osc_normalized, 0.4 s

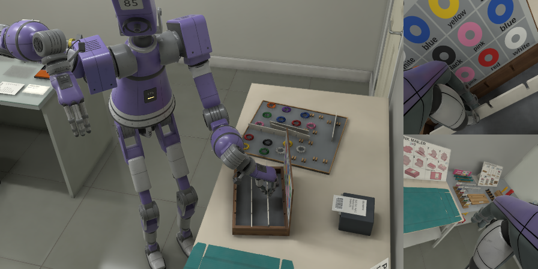R 431 -321 571, 0 0 -100, 100 0 0, 96, tips 15 -12 123, 21 106 124, 4 106 125, -13 107 122. L 517 256 62, -3 13 -99, -42 -90 -10, 0, tips 14 -40 124, 24 -52 126, 7 -54 125, -10 -43 56. Base. Camera 1574 -434 1397, -71 30 -64, 43 90 -6

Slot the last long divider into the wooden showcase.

[0.000, 0.000, 0.000, 0.000, 0.000, 0.000, -1.00, 0.000, 0.000, 0.000, 0.000, 0.000, 0.000, 0.000, 0.000, 0.000, 0.000, 0.000, 0.000, -0.003, -0.003, -0.017, -0.003, -0.013, 0.002, 1.00, 0.000, 0.000, 0.000, 0.000, 0.000, 0.000, 0.000, 0.000, 0.000, 0.000, 0.000, 0.000, 0.000, 0.000, 0.000]
